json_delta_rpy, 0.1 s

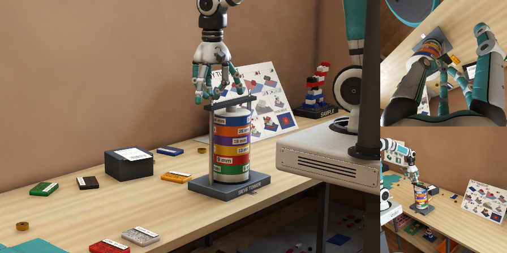R 470 80 298, 0 0 -100, 100 -2 0, 16, tips 0 -15 147, 89 -29 145, 9 13 147, -10 14 146, -89 -29 145. Base. Camera -638 1409 646, 65 -72 -25, -74 -67 0

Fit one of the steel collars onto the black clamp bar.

{"arm": {"position": {"x": 0.2, "y": -0.2, "z": -2.5}, "grip": 0.01}}
